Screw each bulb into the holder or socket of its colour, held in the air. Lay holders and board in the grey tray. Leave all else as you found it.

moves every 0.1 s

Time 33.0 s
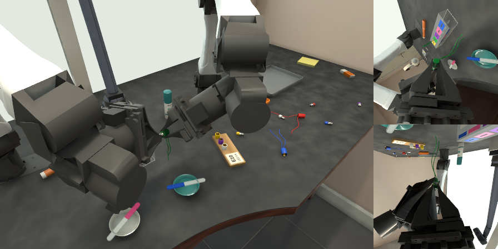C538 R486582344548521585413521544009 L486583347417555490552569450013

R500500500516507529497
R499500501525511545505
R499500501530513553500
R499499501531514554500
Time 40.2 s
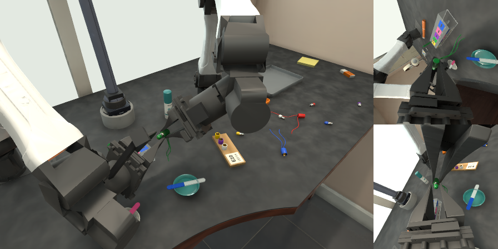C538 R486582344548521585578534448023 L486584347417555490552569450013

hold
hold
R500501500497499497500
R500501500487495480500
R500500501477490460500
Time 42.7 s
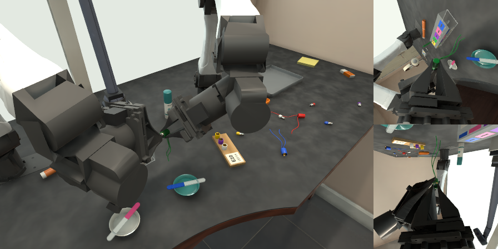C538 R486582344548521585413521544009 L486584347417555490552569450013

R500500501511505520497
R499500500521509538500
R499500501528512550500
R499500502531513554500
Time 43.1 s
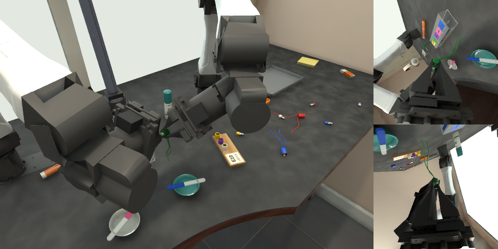C538 R486582344548521585418476552009 L486584347417555490552569450013

R499500501531514555500
R499500501530514554500
R499499501531514554500
R499499501531513554500
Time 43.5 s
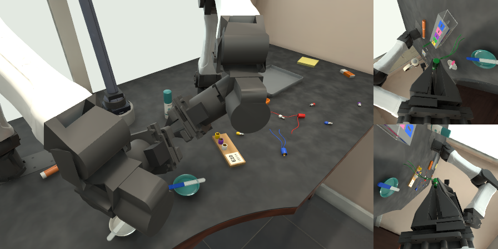C538 R486582344549521585469414540009 L486584347417555490552569450013

R500499501531513554500
R500499501531513555500
R500499501531514555500
R500499500530513554500
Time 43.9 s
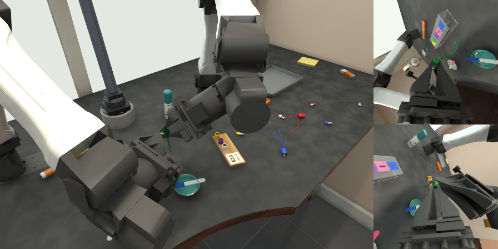C538 R486582344548521585539408501009 L486584347417555490552569450013

R500499500530513554500
R501499500530513554500
R501500500531514554500
R501500500530514554500
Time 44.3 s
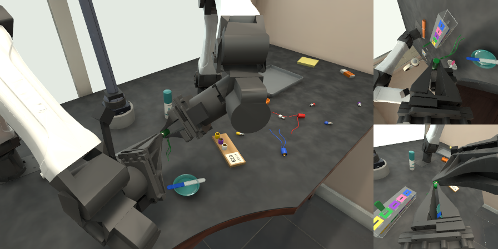C538 R486582344548521585584462462009 L486584347417555490552569450013

R500500500529513554500
R500500500527512550500
R500501501519508534500
hold
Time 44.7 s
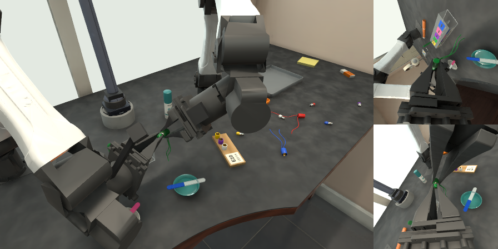C538 R486582344548521585580531448009 L486583347417555490552569450013

R500501500502501504500
hold
R500501500499500501500
hold
R500501501499500501514
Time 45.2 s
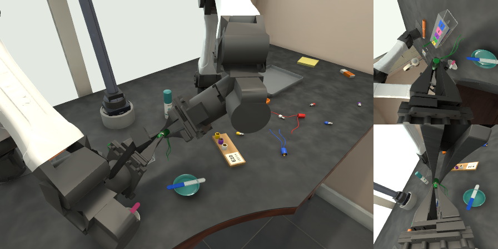C538 R486582344548521585578534448009 L486583347417555490552569450013

hold
hold
hold
R499501500498499497500
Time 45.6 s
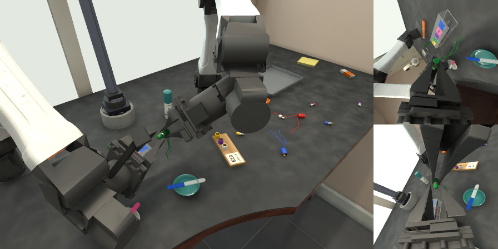C538 R486582344548521585578534447023 L486583347417555490552569450013

R499501500488495479500
R500501501477490460500
R500501501470487447500
R500501500468486443500
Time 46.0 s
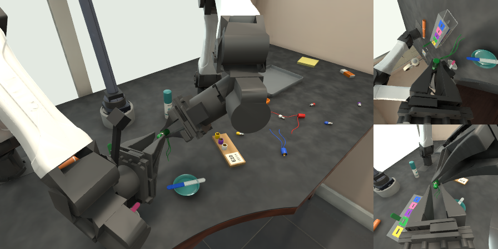C538 R486582345548521585587476456023 L486583347417555490552569450013

R500502500467485442500
R500501500467485442500
R500501500467486442500
R500501500468486443500
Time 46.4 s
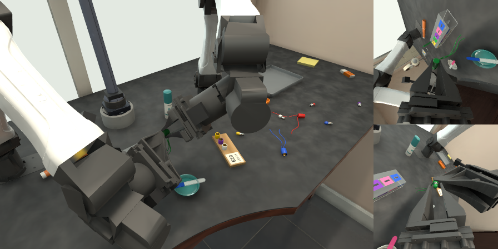C538 R486582345548521585546411496023 L486583347417555490552569450013

R500501500468486443500
R501500500468485442500
R501500500468485442500
R501500500468485442500
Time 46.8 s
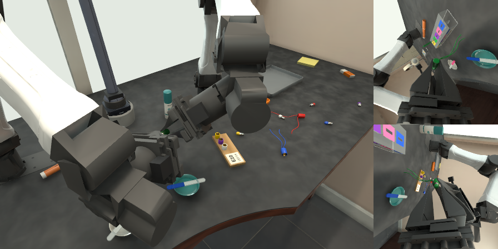C538 R486583345548521585472412538023 L486583347417555490552569450013

R501499499467486441500
R501499499468486441500
R501499500468486442500
R501499500469486444500
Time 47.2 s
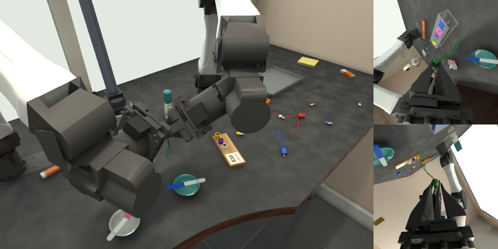C538 R486583344548521585418477552023 L486583347417555490552569450013

R501498500475489455500
R501499500482492468485
R501499500490496483500
R500499500496498493500
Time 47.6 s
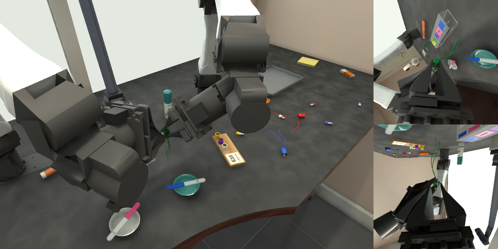C538 R486582344548521585413520545023 L486583347417555490552569450013

R500500500
hold
hold
hold
hold
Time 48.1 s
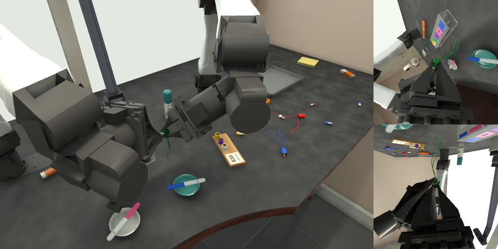C538 R486582344548521585413521544009 L486583347417555490552569450013

R500500500502501503497
R500500501511505520500
R499501501522509538500
R499501501528512550500
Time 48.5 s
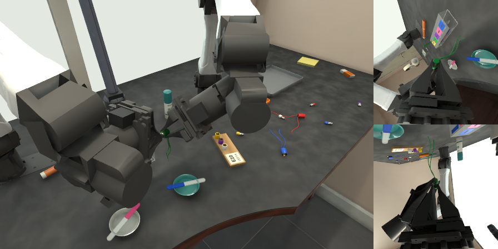C538 R486582344548521585414495550009 L486583347417555490552569450013

R499500501530513554500
R499500501530514555500
R499500501531513555500
R499500501531513555500
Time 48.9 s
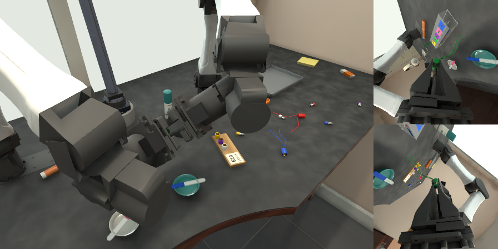C538 R486583344548521585452425546009 L486584347417555490552569450013

R499499501531513555500
R499499501530514555500
R500499501530514555500
R500499501531514555500
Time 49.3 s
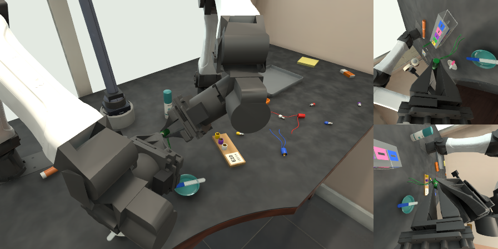C538 R486582345548522585521403513009 L486584347417555490552569450013

R500499501531514555500
R500499501531513554500
R500500500531513554500
R501500500530514554500
